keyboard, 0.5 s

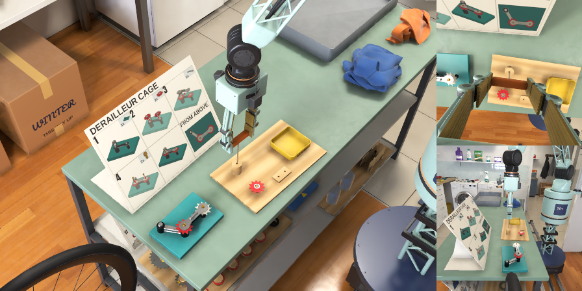R 70 1211 1050, 0 100 0, 71 0 71, 78. Camera 1385, 1 77 64, 100 -1 0

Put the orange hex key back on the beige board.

> f8 x18
